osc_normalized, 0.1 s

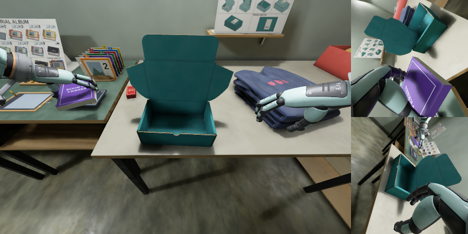R 446 -234 971, 14 -10 -98, 57 82 0, 48, tips 12 9 105, 18 69 105, 4 69 105. L 608 318 942, 41 14 -90, -42 91 -5, 81, tips 13 16 100, 18 -94 102, 4 -92 104. Base. Head -1 25. Camera 275 -1 1172, 69 -1 -73, -1 -100 1

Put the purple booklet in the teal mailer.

[0.000, 0.000, 0.000, 0.000, 0.000, 0.000, -0.19, 0.000, 0.000, 0.000, 0.000, 0.000, 0.000, 0.000, 0.000, 0.000, -0.065, -0.120, -0.018, -0.003, 0.006, -0.058, -1.00, 0.000, 0.000, 0.000, 0.000, 0.000, 0.000, 0.000, 0.000, 0.000, 0.000, 0.000, 0.000, 0.000, 0.000]
